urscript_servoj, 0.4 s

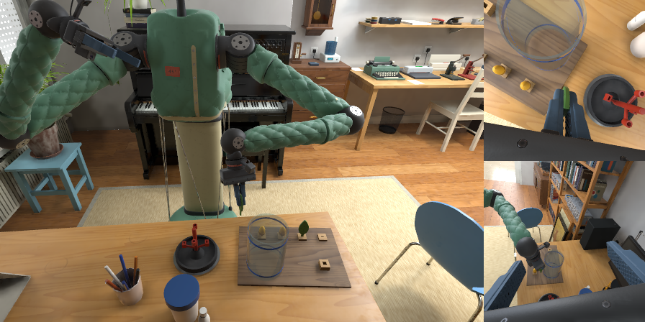R joints 58 39 -26 131 -90 69 -20, 609 -57 685, 26 89 -37, 91 -11 39, 110. L joints 52 56 -69 130 -136 92 86, 629 245 223, 36 12 -93, 31 -95 0, 5. Torso joints 792. Camera 1322 226 840, -84 2 -55, 2 100 2
servoj([1.0178, 0.6801, -0.4609, 2.2834, -1.5723, 1.2086, -0.3410]) # right
rq_move(0) # right
servoj([0.9020, 0.9838, -1.2102, 2.2714, -2.3754, 1.6098, 1.4976]) # left
rq_move(243) # left
set_torso([0.792])

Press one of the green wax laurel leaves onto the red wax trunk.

servoj([1.0174, 0.6808, -0.4602, 2.2852, -1.5724, 1.2082, -0.3403]) # right
servoj([0.9537, 0.7982, -1.2434, 2.2283, -2.3871, 1.6556, 1.4180]) # left
rq_move(255) # left
